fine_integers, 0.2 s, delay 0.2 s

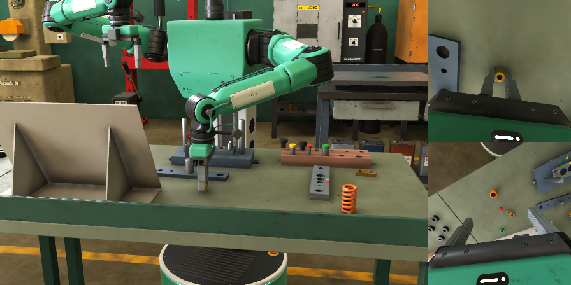R 484 -132 307, 0 0 -100, 0 100 0, 110. L 692 256 17, 1 0 -100, 97 25 0, 20. Base. Camera 1781 804 474, -87 -41 -27, -42 91 -2
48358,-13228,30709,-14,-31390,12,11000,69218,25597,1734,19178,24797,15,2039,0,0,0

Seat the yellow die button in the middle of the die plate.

48364,-13233,30702,-14,-31401,8,11000,65463,24329,4768,19161,24794,27,0,-1,-7,-4
